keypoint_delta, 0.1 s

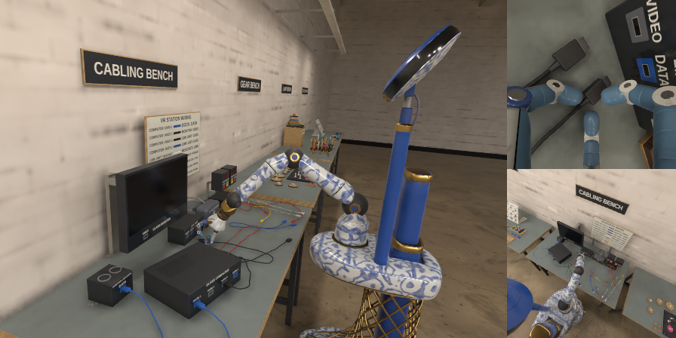R -193 690 1333, -54 84 9, -28 -27 92, 24, tips 0 -20 133, 17 10 132, -17 10 132. Base. Camera 702, 1 24 97, 100 -6 0

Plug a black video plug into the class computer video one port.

R501507499498499506500501497t500500500i500500500m501500500 B500500500
